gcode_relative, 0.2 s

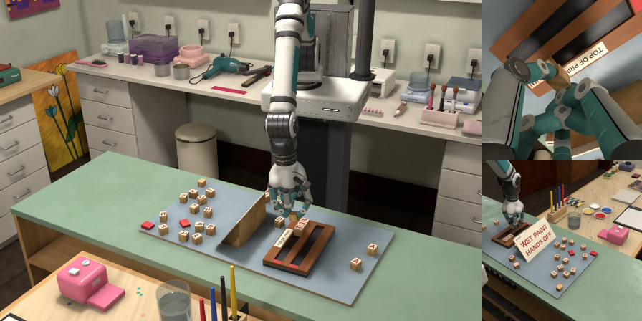R 574 127 107, 1 11 -99, -13 -98 -11, 19, tips 0 -25 147, -14 4 119, 8 12 149, -7 12 148, 20 7 92. Base. Camera 1795 496 927, -82 -34 -46, -37 93 -4

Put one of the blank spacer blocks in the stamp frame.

G91 G1 X1.6 Y2.8 Z-23.7 A0.3 B-0.2 C1.5 S4.3
